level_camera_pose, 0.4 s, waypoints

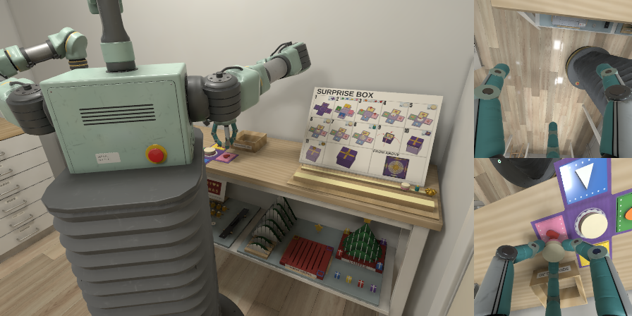R -65 459 1070, 0 100 0, -20 0 98, 31, tips 0 -23 146, 21 12 147, -20 13 146. L -565 286 1044, 0 100 0, 100 0 9, 142, tips 0 82 147, 71 -41 147, -71 -41 147. Base. Camera 1342, -2 44 90, 100 4 0
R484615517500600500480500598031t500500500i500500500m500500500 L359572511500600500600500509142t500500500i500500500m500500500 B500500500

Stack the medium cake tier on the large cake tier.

R466617527500600500478500598016t500507497i489495496m510496496
